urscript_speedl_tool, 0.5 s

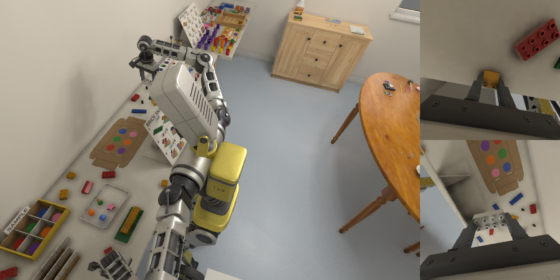R -253 769 1091, 0 100 0, -89 0 46, 62. L -236 1093 230, 0 100 0, 29 0 96, 30. Base. Camera 1892, 7 74 67, 100 -10 0

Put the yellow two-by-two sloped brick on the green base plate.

speedl(in_tool([0.000, 0.000, 0.000, 0.00, 0.00, 0.00]), a=5) # right
rq_move(133) # right
speedl(in_tool([0.012, 0.021, -0.064, 0.00, 0.00, -0.35]), a=5) # left
rq_move(208) # left
set_base([0.000, 0.000, 0.000])
